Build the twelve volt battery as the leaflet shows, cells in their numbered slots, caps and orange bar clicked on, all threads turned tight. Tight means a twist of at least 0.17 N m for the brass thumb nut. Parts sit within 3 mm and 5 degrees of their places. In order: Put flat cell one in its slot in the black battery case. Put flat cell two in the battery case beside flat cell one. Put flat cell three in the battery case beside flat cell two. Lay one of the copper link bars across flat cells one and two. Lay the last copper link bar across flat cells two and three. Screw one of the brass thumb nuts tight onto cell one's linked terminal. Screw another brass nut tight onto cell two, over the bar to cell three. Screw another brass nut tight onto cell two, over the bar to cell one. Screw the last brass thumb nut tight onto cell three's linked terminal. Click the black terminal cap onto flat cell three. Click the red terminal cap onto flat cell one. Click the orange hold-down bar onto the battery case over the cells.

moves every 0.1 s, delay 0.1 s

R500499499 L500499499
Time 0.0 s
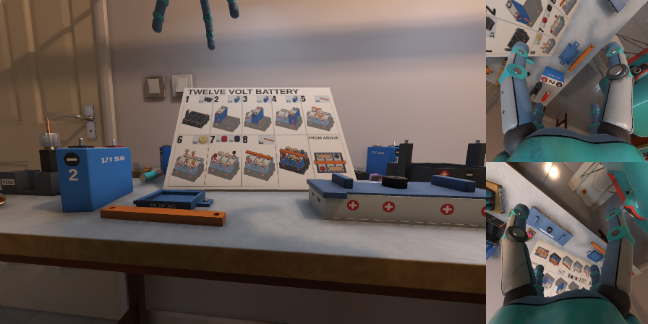C505 R550449272500600500403500523126t500427623i572500623m500572623r428500623e608415233 L480444320500600500597500477126t500573623i573500623m500427623r427500623e424411278 E513506

R500497499 L500497499
R499492498e503502509 L500492498e496501507
R499486498e505501515 L500485498e494498511
R499481499501500500500e504496515 L499480499e495493510
R500477498e502492512 L499476498501500500500e498489508
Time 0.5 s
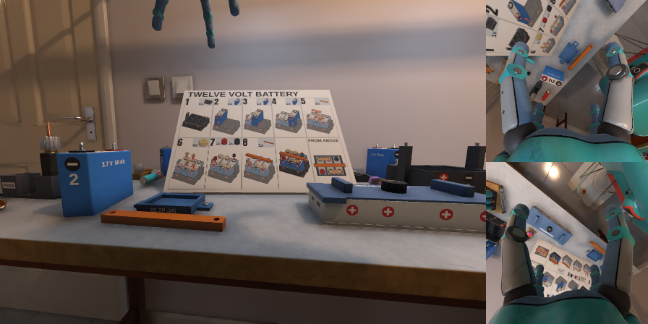C505 R550448272500600500403500523126t500427623i572500623m500572623r428500623e609418236 L480444319500600500597500477126t500573623i573500623m500427623r427500623e423413280 E513506

R500472498e499489511 L499472498e500488507
R500473499e498488509 L500473499e502487506
R499477500e498487507 L500477500e502486504
R500480499e499486505 L500480499e500486503
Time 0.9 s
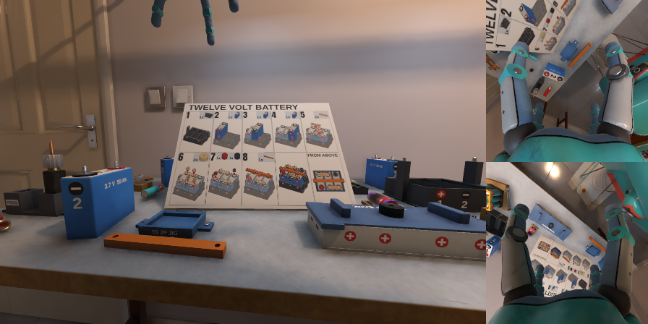C505 R550447272500600501403500523126t500427623i572500623m500572623r428500623e609422241 L480442319500600501597500477126t500573623i573500623m500427623r427500623e423416284 E513506

R500479499e499486505 L500480498e500485503
R500480499e499485504 L500479499e500484503
R500480499e499485504 L500479500e501484503
R500478499e498485504 L500478500e502484503
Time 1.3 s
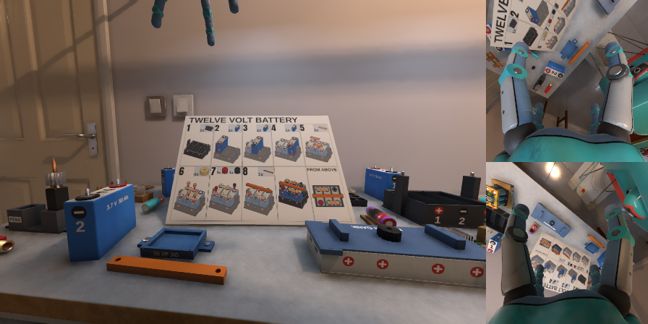C505 R550447272500600501403500523126t500427623i572500623m500572623r428500623e609426243 L480443319500600501597500477126t500573623i573500623m500427623r427500623e423419285 E513506

R499479500e498485504 L500479499e501484503
R499479499e499485504 L500479499e501484503
R500479499e499485504 L500479499e501484503
R500478500e498485504 L500478499e501484503
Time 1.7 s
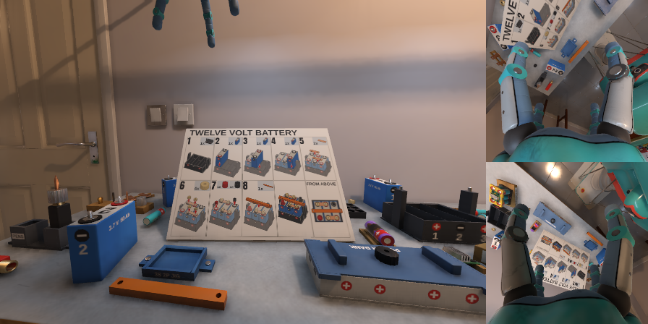C505 R550448272500600501403500523126t500427623i572500623m500572623r428500623e608429245 L480443320500600501597500477126t500573623i573500623m500427623r427500623e424422286 E513506

R500479500e498484503 L500479499e501485503
R500479499e499483502 L500480500e501485503
R500479499e499481500 L500479500e502485503
R500479499e499480499 L500479499e501485503
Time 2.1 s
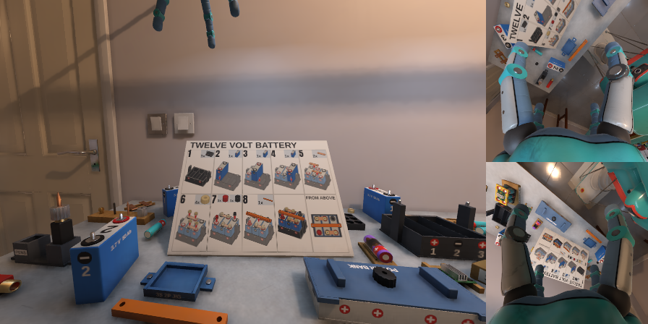C505 R550448272500600501403500523126t500427623i572500623m500572623r428500623e608430246 L480444320500600500597500477126t500573623i573500623m500427623r427500623e424423287 E513506

R500482499e500481499 L500482499e500485503
R500487500e502484500 L499487500e497485502
R500493500e502490500 L500492500499500500500e498490501
R500497499499500500500 L500497499e499497501
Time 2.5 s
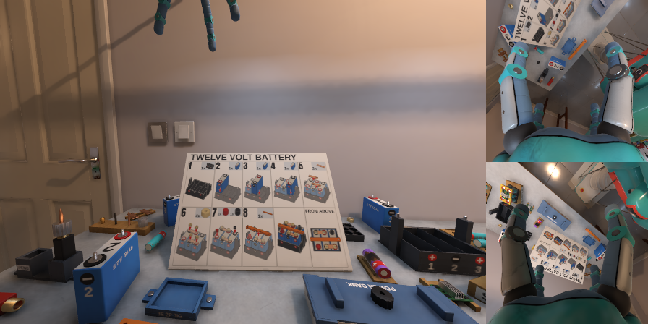C505 R550449273500600501403500523126t500427623i572500623m500572623r428500623e608431246 L480445320500600500597500477126t500573623i573500623m500427623r427500623e424425289 E513506

L500499499
R500498499500500500500
hold
hold
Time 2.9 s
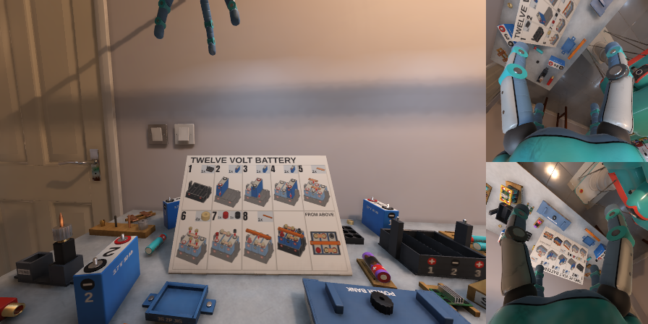C505 R550451273500600500403500523126t500427623i572500623m500572623r428500623e608432246 L480446320500600499597500477126t500573623i573500623m500427623r427500623e424427289 E513506

E492502
E470507
E437514
E404522
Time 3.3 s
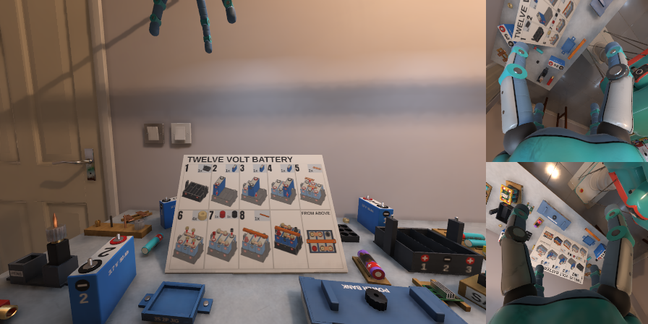C506 R549450274500600500402500520126t500427623i572500623m500572623r428500623e607432249 L477446320500600499598500480126t500573623i573500623m500427623r427500623e422426286 E511506

E379527
E368530
E374529
R500498499 E394524
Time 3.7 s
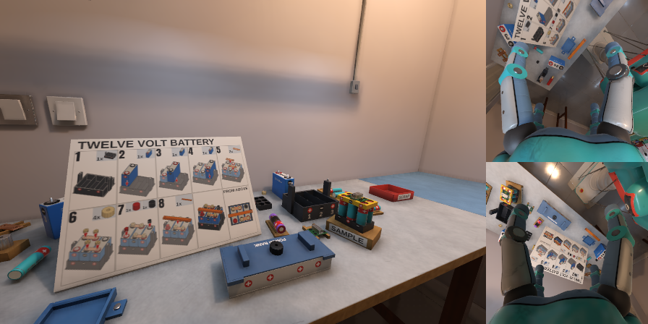C512 R520447290500600500403500474126t500427623i572500623m500572623r428500623e584429293 L436443299500600499597500525126t500573623i573500623m500427623r427500623e401423244 E485512

E428516
hold
hold
hold
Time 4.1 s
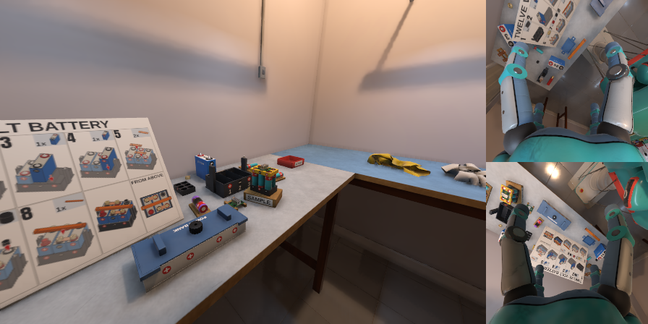C517 R494445292500600500419500441126t500427623i572500623m500572623r428500623e552426319 L412441270500600499581500559126t500573623i573500623m500427623r427500623e400421207 E464517

hold
hold
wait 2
B500500503
B501500511
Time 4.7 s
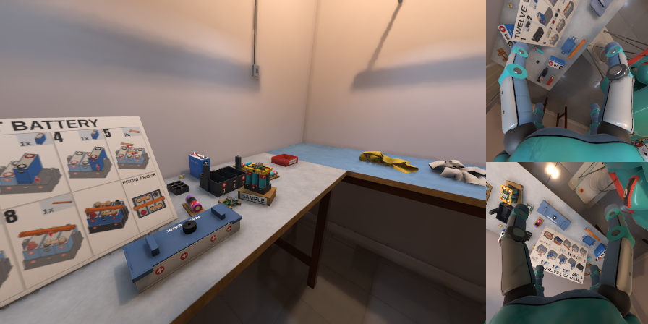C517 R493445292500600500420500440126t500427623i572500623m500572623r428500623e550426320 L411441268500600499580500560126t500573623i573500623m500427623r427500623e400421205 E463517

B502500524
L500499498 B502501537
R499499498 B503502546
B504503554
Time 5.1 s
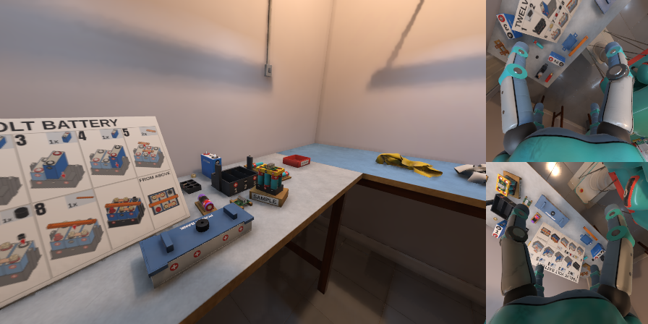C517 R493445292500600500420500439126t500427623i572500623m500572623r428500623e552426319 L411441268500600499580500560126t500573623i573500623m500427623r427500623e400421207 E463517

L499499500 B504505562
B505506568
B505509570
B505511568
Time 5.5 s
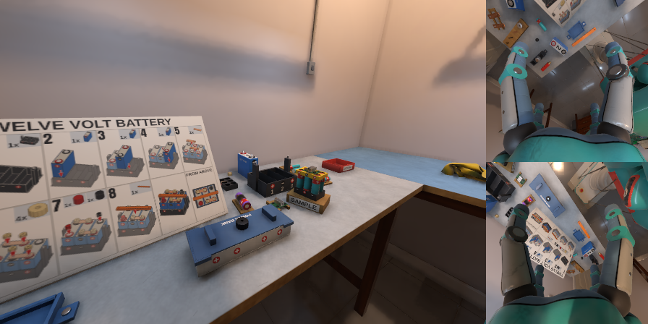C517 R492445292500600500420500440126t500427623i572500623m500572623r428500623e553426318 L411440268500600500580500560126t500573623i573500623m500427623r427500623e400421208 E463517

B506514570
B506516572
L498499499 B506519565
B506521563
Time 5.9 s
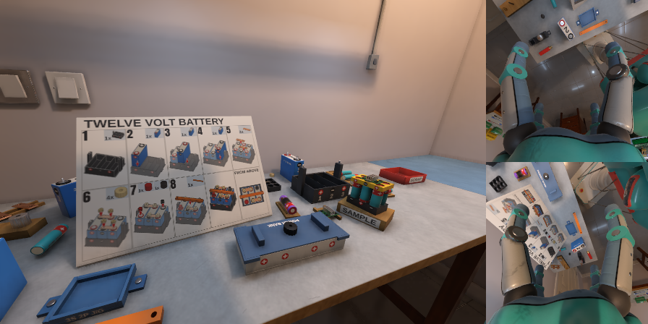C517 R492445292500600500420500440126t500427623i572500623m500572623r428500623e553426318 L411441268500600500580500560126t500573623i573500623m500427623r427500623e400421207 E463517

B507523558
B508526550
R499499500 B508527540
L500499501 B507529525
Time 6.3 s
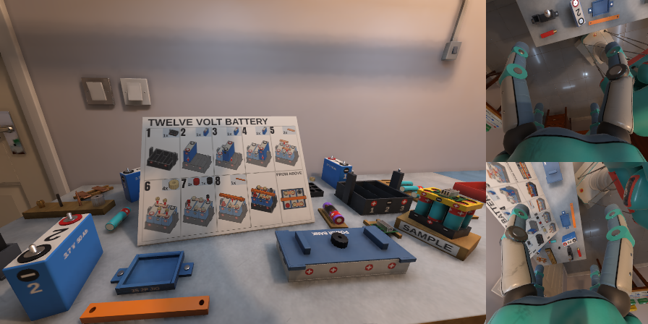C517 R492445292500600500420500439126t500427623i572500623m500572623r428500623e553426318 L411441268500600500580500560126t500573623i573500623m500427623r427500623e400421207 E463517

B505530510
B503531504
hold
L501498498
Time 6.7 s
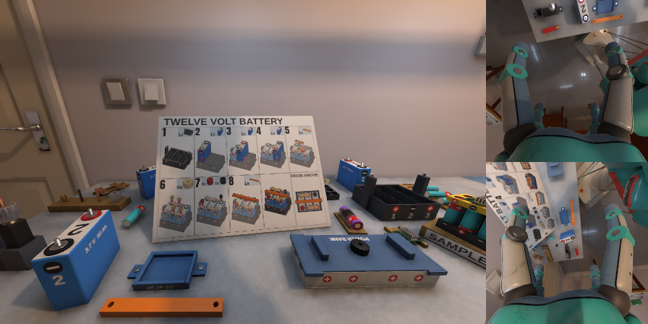C517 R492445292500600500420500440126t500427623i572500623m500572623r428500623e550426319 L411441268500600499580500560126t500573623i573500623m500427623r427500623e400421205 E463517

R500499500
hold
hold
hold
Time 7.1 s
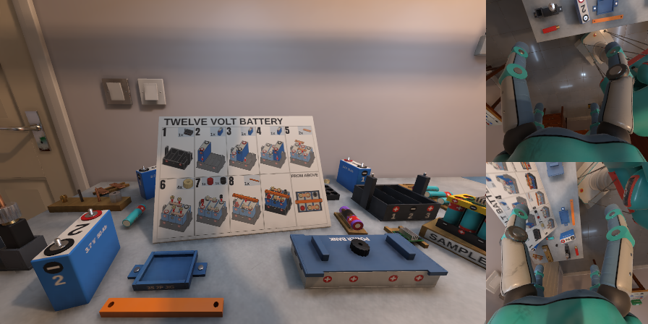C517 R492445292500600500420500440126t500427623i572500623m500572623r428500623e550426319 L411441268500600499580500560126t500573623i573500623m500427623r427500623e400421205 E463517

hold
hold
R505502504500503500500t500507500i493500500m500493500r507500500e510498500 B500500500
R512507510500507501500t500512500i488500500m500488500r512500500e524497501
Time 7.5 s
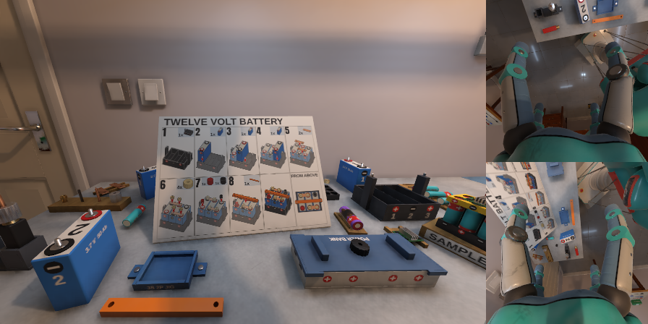C517 R493445292500600500420500440126t500428623i572500623m500572623r428500623e550426319 L411441268500600499580500560126t500573623i573500623m500427623r427500623e400421205 E463517

R523515520498512505500t500511500i489500500m500489500r511500500e547502504
R532521530495518509500t500505501i495500501m500495501r505500501e563513507
R539527538496522507500t500516502i474500501m500474501r526500501e564522506
R542529540498524502500t500499499i498500499m500498499r502500499e558524501 L501499501
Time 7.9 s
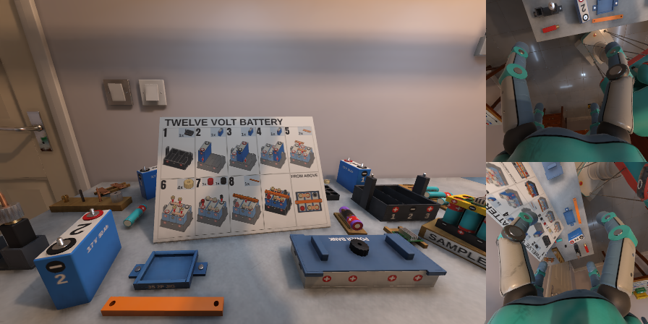C517 R503453303491600497410490458106t500440624i560500624m500560624r440500624e568428321 L411441268500600499580500560126t500573623i573500623m500427623r427500623e400421205 E463517

R543529539499524498500t500497498e552522496
R544527539499524497500t500495498
R545526540500524496500
R546526540500525496500
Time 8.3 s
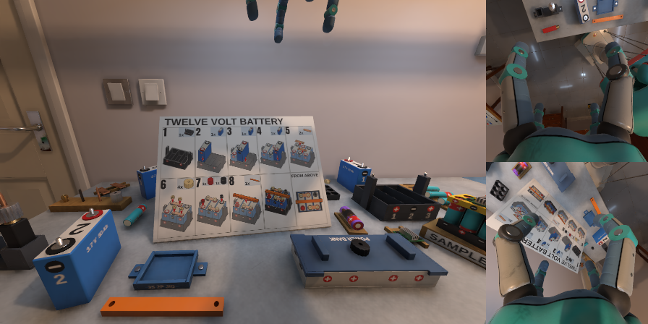C517 R519464318491600498401491489102t500441623i556500623m500556623r444500623e591437320 L411440268500600499580500560126t500573623i573500623m500427623r427500623e400421205 E463517

R546525538500524496500m500501500
R547524537500524497500
R547523537501524497500
R548523538501525497500
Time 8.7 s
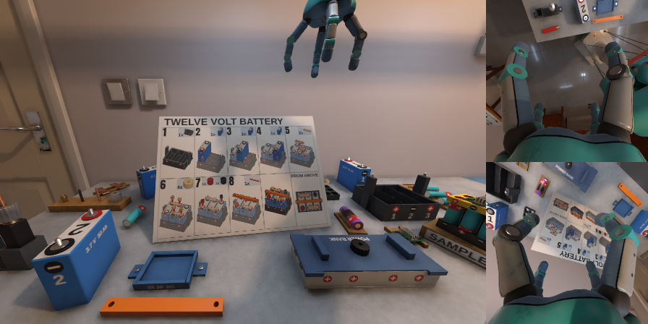C517 R541477337496600499404497529103t500442623i558500623m500559623r442500623e606444314 L411441268500600499580500560126t500573623i573500623m500427623r427500623e400421205 E463517

R548522538500524498500
R549521536500524499500
R551520536500524499500
R552519536500524499500 L501498498
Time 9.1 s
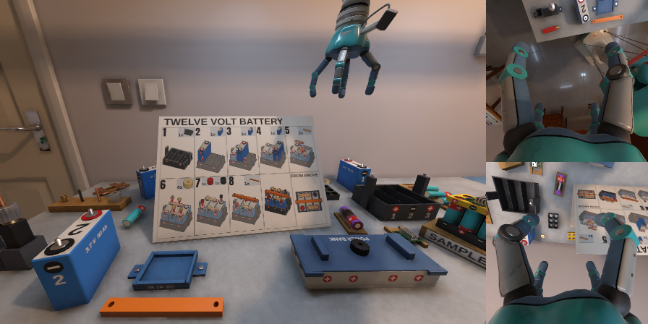C517 R562487354499600500421499562103t500442623i558500623m500559623r442500623e615448307 L411441268500600499580500560126t500573623i573500623m500427623r427500623e400421205 E463517

R552518536501525499500
R552519535501525499500
R551519535501524500500
R550522535500524500500
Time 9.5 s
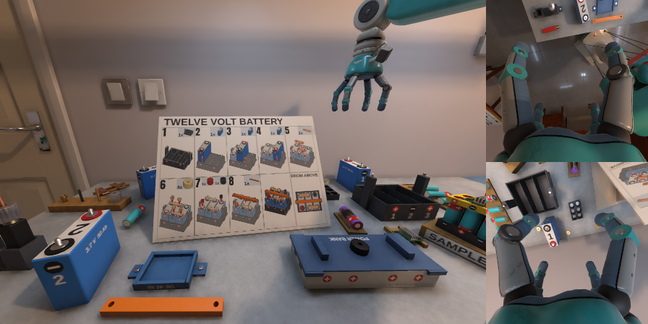C517 R584496369499600500449500586103t500442623i558500623m500559623r442500623e618450305 L411440268500600500580500560126t500573623i573500623m500427623r427500623e400421205 E463517

R546530532500524499500
R540539527501524499500 L500499500
R528546519501523500500
R516547510501520500500
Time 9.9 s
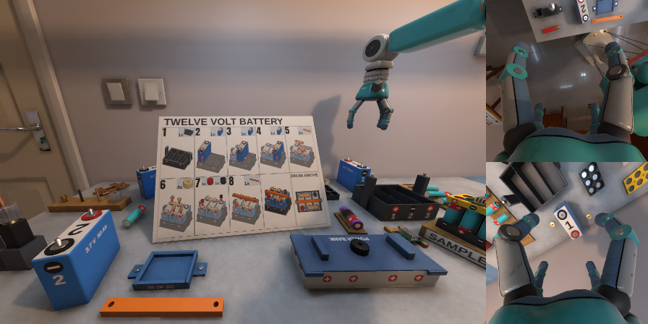C517 R601508381500600500478500598103t500442623i558500623m500559623r442500623e615453310 L411440268500600500580500560126t500573623i573500623m500427623r427500623e400421205 E463517

R506537504501515500500
R501523501500509500500e496503504
R500510499500504500500
hold
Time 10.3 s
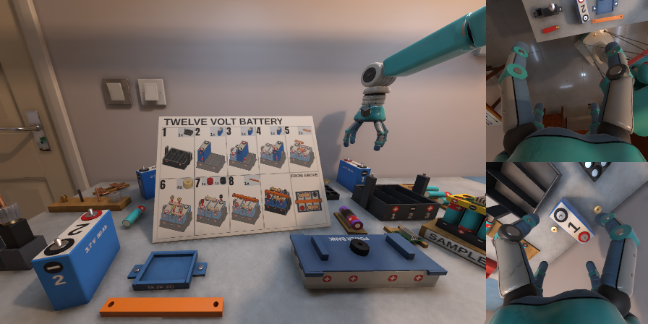C517 R605525385500600500502500600103t500442623i558500623m500559623r442500623e613457313 L411440268500600499580500560126t500573623i573500623m500427623r427500623e400421205 E463517

hold
hold
hold
hold
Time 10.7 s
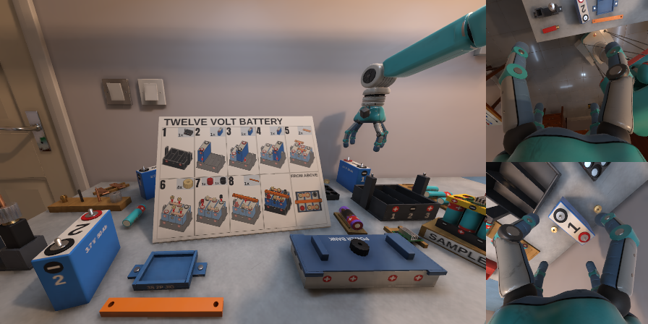C517 R605525385499600500502500600103t500442623i558500623m500559623r442500623e612457313 L411440268500600499580500560126t500573623i573500623m500427623r427500623e400421205 E463517

hold
R500498499
hold
R500498499
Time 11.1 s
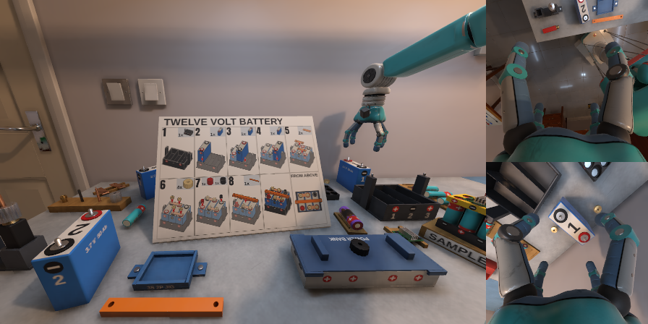C517 R605525384500600500502500600103t500442623i558500623m500559623r442500623e613457313 L411440268500600499580500560126t500573623i573500623m500427623r427500623e400421205 E463517

hold
hold
Rt500490500i481500500m500507500r519500500
Ri477500500r523500500
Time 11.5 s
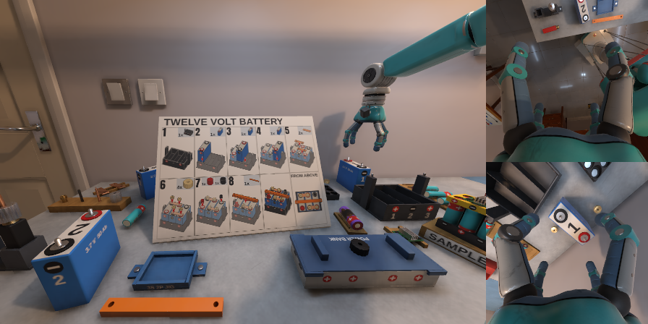C517 R605525384499600500502500600104t500441623i558500623m500559623r442500623e613457313 L411440268500600499580500560126t500573623i573500623m500427623r427500623e400421205 E463517

Rt500493500i480500500m500507500r520500500
Rm500504500
hold
hold
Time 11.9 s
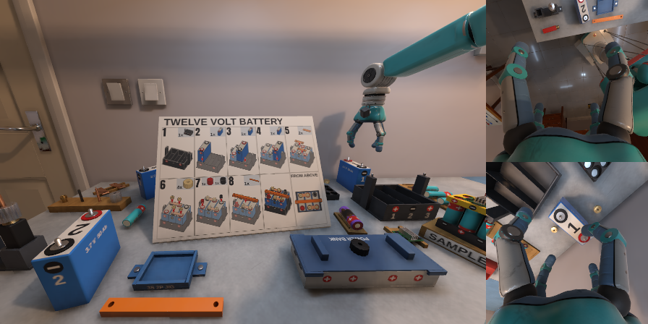C517 R605525384499600500502500600122t500432623i536500623m500567623r464500623e613457313 L411440268500600499580500560126t500573623i573500623m500427623r427500623e400421205 E463517

hold
hold
hold
R499504501
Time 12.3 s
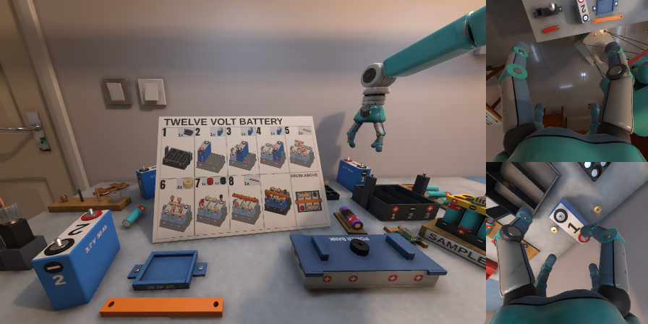C517 R605525384499600500502500600122t500432623i535500623m500568623r465500623e613457313 L411440268500600499580500560126t500573623i573500623m500427623r427500623e400421205 E463517

R498510502500499500500
R495520504500498500500
R494528506500498500500
R495531504
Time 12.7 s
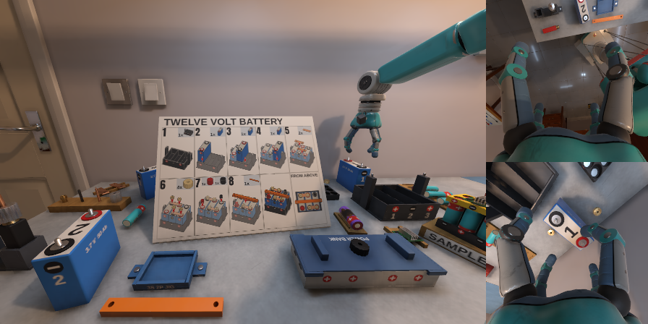C517 R603531386499600500500500600122t500432623i535500623m500568623r465500623e611458315 L411440268500600500580500560126t500573623i573500623m500427623r427500623e400421205 E463517

R498528502500499500500
R500521500
R500514499
R500506499
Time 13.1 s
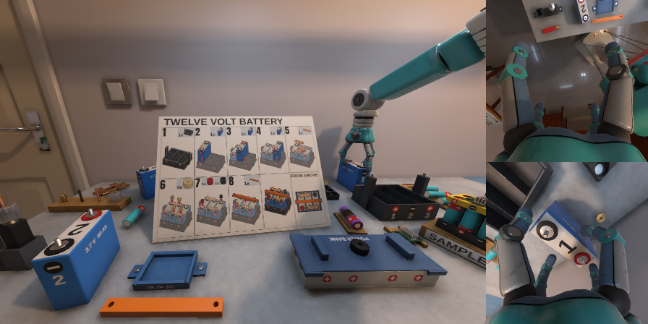C517 R602543387500600500499500600122t500432623i535500623m500568623r465500623e608463319 L411440268500600499580500560126t500573623i573500623m500427623r427500623e400421205 E463517

hold
R500499500
hold
hold
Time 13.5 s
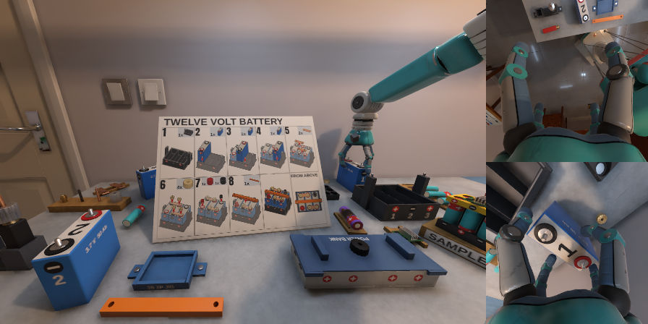C517 R602544387500600500499500600122t500432623i535500623m500568623r465500623e608464319 L411440268500600499580500560126t500573623i573500623m500427623r427500623e400421205 E463517

Rt500507501i496500500m500496500r504500500
Rt500514500i495500500m500495500r505500500
Rt500513500i495500500m500495500r505500500
Rt500506499i495500500m500495500r505500500
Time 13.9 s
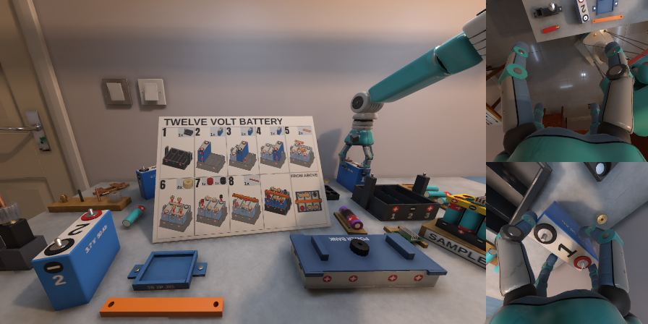C517 R602544387500600500499500600110t500440623i531500623m500563623r469500623e608464319 L411440268500600499580500560126t500573623i573500623m500427623r427500623e400421205 E463517

Rt500503500i495500500m500495500r505500500
Ri495500500m500499500r505500500
Ri495500500m500501500r505500500
Ri495500500r501500500
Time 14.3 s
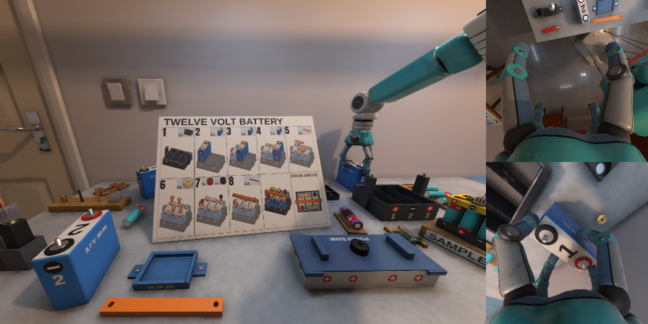C517 R602544387500600500499500600107t500441623i527500623m500562623r473500623e608464319 L411440268500600499580500560126t500573623i573500623m500427623r427500623e400421205 E463517

Rt500516500i488500495m500484501r512500495
Rt500534496i468500481m500458497r533500481
Rt500548487i456500462m500438483r545500462
Rt500551484i454500457m500433477r547500457
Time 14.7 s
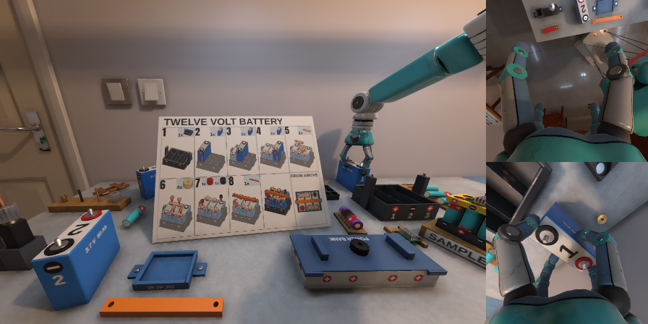C517 R602544387500600500499500600104t500444623i524500623m500561623r475500623e608464319 L411440268500600499580500560126t500573623i573500623m500427623r427500623e400421205 E463517

Ri454500458r546500458
Ri455500459r546500459
hold
hold
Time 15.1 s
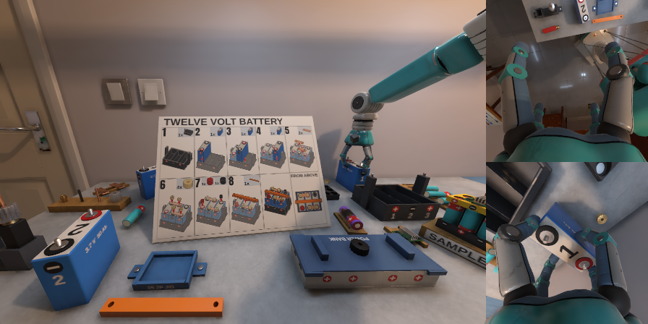C517 R602544387500600500499500600103t500445623i524500622m500561623r476500622e608464319 L411440268500600499580500560126t500573623i573500623m500427623r427500623e400421205 E463517

R501494499500495500500
R501489499500489500500
R500480500500479500500
R499471499500471500500
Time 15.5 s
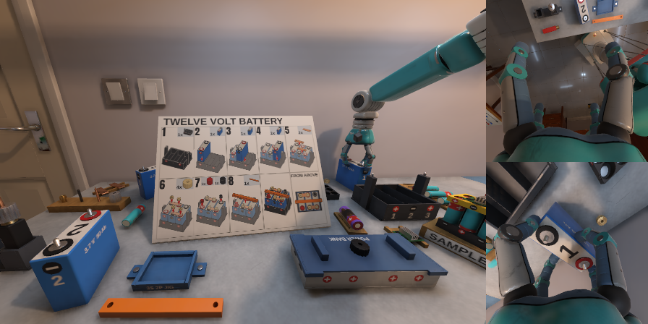C517 R602543387500600500491500600103t500445623i524500622m500561623r475500622e608464318 L411440268500600499580500560126t500573623i573500623m500427623r427500623e400421204 E463517

R500463499500464500500
R501461499500460500500
R500462498500458500500
R499463495500458500500
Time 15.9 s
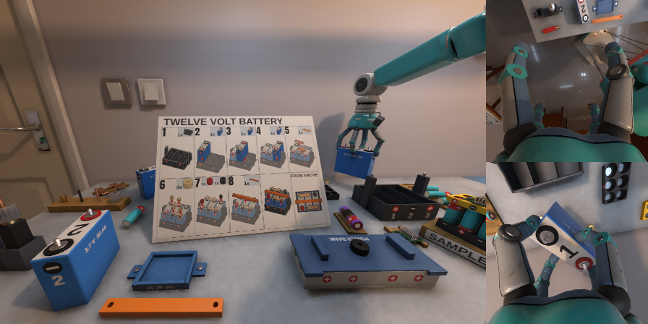C517 R602529387500600500437500578103t500445623i524500622m500561623r475500622e610460316 L411440268500600499580500560126t500573623i573500623m500427623r427500623e400421205 E463517

R498465492500458500500
R499467488500458500500
R498469483500458500500
R497473477500458500500
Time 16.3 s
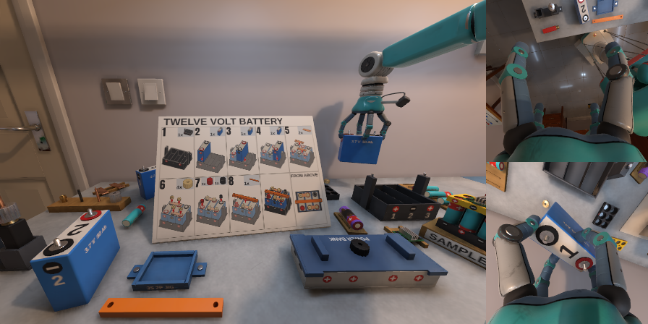C517 R602518384500600500406500534103t500445623i524500622m500561623r475500622e613456312 L411440268500600499580500560126t500573623i573500623m500427623r427500623e400421205 E463517

R496479472500458500500
R496484470500458501500
R496489468500458501500
R496492468500459500500e515494476
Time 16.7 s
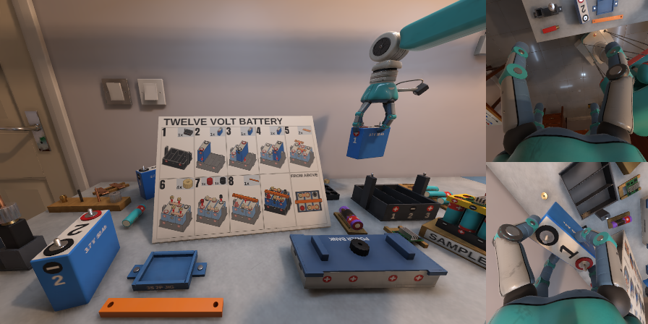C517 R600510372500600500406500465103t500445623i524500622m500561623r475500622e620451303 L411440268500600499580500560126t500573623i573500623m500427623r427500623e400421205 E463517

R495494467500459500500e514497477
R495495467499458500500e513498476
R496496467499458500500
R496496468500459500500i455501460m500434478r546501460
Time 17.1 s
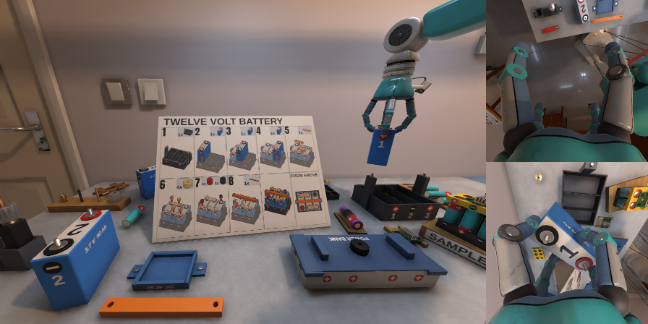C517 R599509358501600500444500417103t500445623i524500622m500561623r475500622e626449292 L411440268500600499580500560126t500573623i573500623m500427623r427500623e400421205 E463517

R496498471500462501500
R497500476500467500500
R498502485500476500500
R499503494499485500500
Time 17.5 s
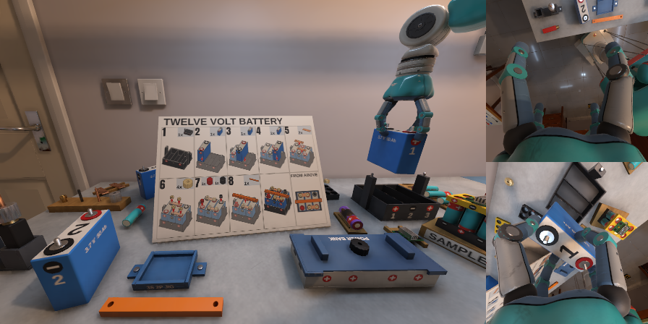C517 R597510347500600501494501400103t500445623i524500622m500561623r475500622e630448283 L411440268500600499580500560126t500573623i573500623m500427623r427500623e400421205 E463517

R500501498499493500500
hold
R500496499
hold
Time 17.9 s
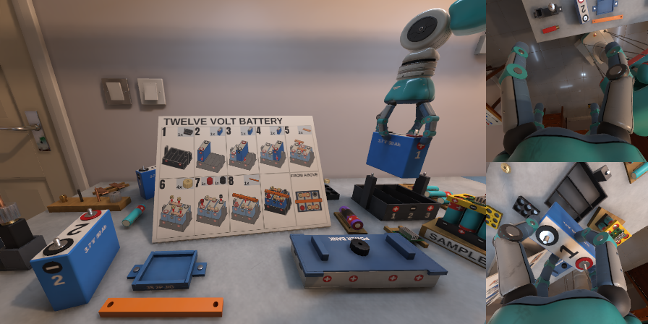C517 R597512346500600500504500400103t500445623i524500622m500561623r475500622e630447282 L411440268500600499580500560126t500573623i573500623m500427623r427500623e400421205 E463517

hold
R500499503
R501501506
R502503508
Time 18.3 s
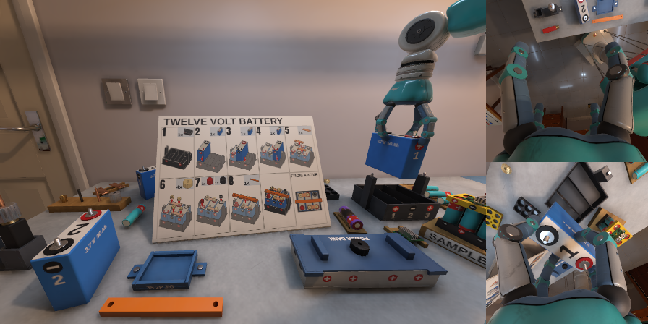C517 R597512347500600500503500400103t500445623i524500622m500561623r475500622e630448283 L411440268500600499580500560126t500573623i573500623m500427623r427500623e400421205 E463517

R502506508500501500500
R501513505
R500519502i455501460r546501460
R500525500t500549485i455501461r546501461
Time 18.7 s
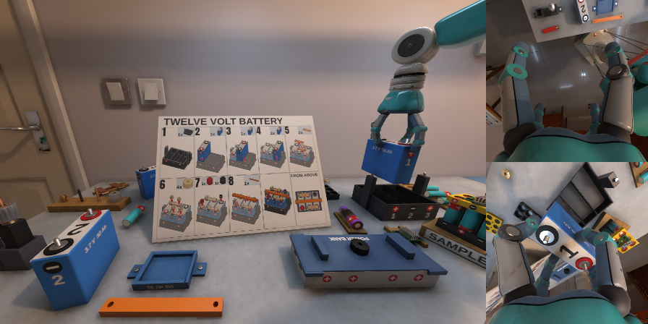C517 R598519351500600500502500400103t500445623i524500622m500561623r475500622e628448286 L411440268500600499580500560126t500573623i573500623m500427623r427500623e400421205 E463517

R500527499
R500522498
R500516498
R500511499
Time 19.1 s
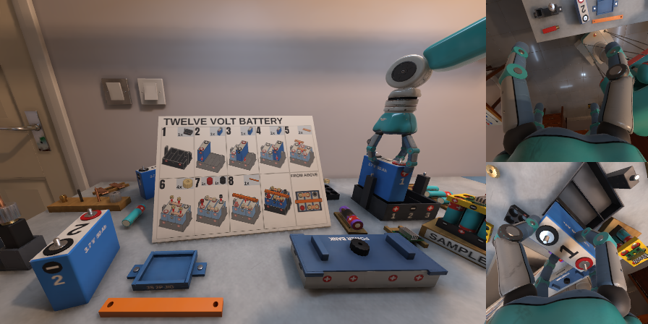C517 R597531351500600500502500400103t500445623i524500622m500561623r475500622e627449290 L411440268500600499580500560126t500573623i573500623m500427623r427500623e400421205 E463517

R500508499
R500503499
Ri455501460m500435478r546501461
Ri455501460r546501461
